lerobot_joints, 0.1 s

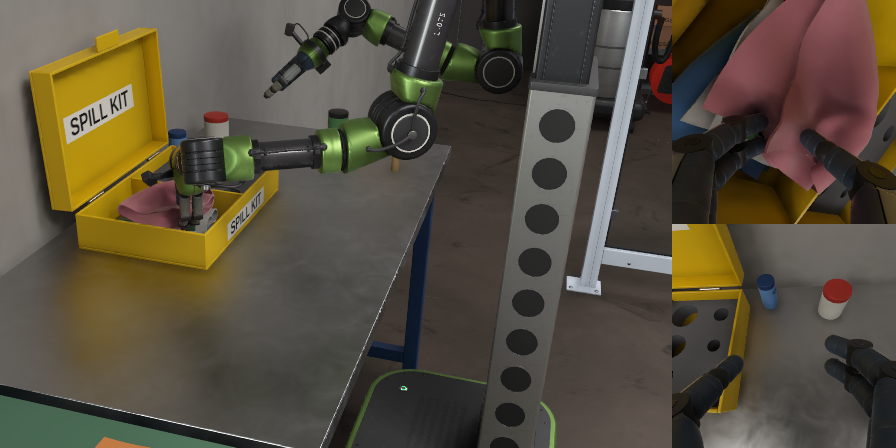R joints -4 -15 126 43 -72 73, 504 -119 203, 71 5 -70, 8 -100 1, 72, tips 0 -45 146, 12 44 147, -12 44 147. L joints 29 4 84 69 -81 91, 543 288 66, 30 -38 -87, 54 -68 49, 28, tips 0 23 145, 12 -22 147, -12 -22 146. Torso joints 725. Base. Camera -96 1570 713, 23 -87 -43, -96 -27 4
{"right_j1.pos": -3.9, "right_j2.pos": -15.4, "right_j3.pos": 126.1, "right_j4.pos": 42.9, "right_j5.pos": -71.9, "right_j6.pos": 72.9, "right_grip.pos": 57, "right_thumb_x.pos": 0.0, "right_thumb_y.pos": -45.4, "right_thumb_z.pos": 145.5, "right_index_x.pos": 11.5, "right_index_y.pos": 44.1, "right_index_z.pos": 146.7, "right_middle_x.pos": -11.5, "right_middle_y.pos": 44.0, "right_middle_z.pos": 146.7, "left_j1.pos": 29.4, "left_j2.pos": 4.5, "left_j3.pos": 83.5, "left_j4.pos": 69.3, "left_j5.pos": -80.7, "left_j6.pos": 91.3, "left_grip.pos": 22, "left_thumb_x.pos": 0.0, "left_thumb_y.pos": 22.8, "left_thumb_z.pos": 145.4, "left_index_x.pos": 11.5, "left_index_y.pos": -22.2, "left_index_z.pos": 146.6, "left_middle_x.pos": -11.5, "left_middle_y.pos": -22.2, "left_middle_z.pos": 146.4, "t1.pos": 725.2, "forward.pos": 0.0, "left.pos": 0.0, "turn_left.pos": 0.0}

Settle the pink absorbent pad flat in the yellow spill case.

{"right_j1.pos": -3.9, "right_j2.pos": -15.4, "right_j3.pos": 126.0, "right_j4.pos": 43.0, "right_j5.pos": -71.9, "right_j6.pos": 72.9, "right_grip.pos": 58, "right_thumb_x.pos": 0.0, "right_thumb_y.pos": -45.6, "right_thumb_z.pos": 145.5, "right_index_x.pos": 11.5, "right_index_y.pos": 44.5, "right_index_z.pos": 146.8, "right_middle_x.pos": -11.5, "right_middle_y.pos": 44.3, "right_middle_z.pos": 146.7, "left_j1.pos": 29.6, "left_j2.pos": 4.4, "left_j3.pos": 84.0, "left_j4.pos": 69.2, "left_j5.pos": -81.0, "left_j6.pos": 91.6, "left_grip.pos": 14, "left_thumb_x.pos": 0.0, "left_thumb_y.pos": 17.8, "left_thumb_z.pos": 145.4, "left_index_x.pos": 11.5, "left_index_y.pos": -17.2, "left_index_z.pos": 146.6, "left_middle_x.pos": -11.5, "left_middle_y.pos": -17.2, "left_middle_z.pos": 146.4, "t1.pos": 725.2, "forward.pos": 0.0, "left.pos": 0.2, "turn_left.pos": 0.0}
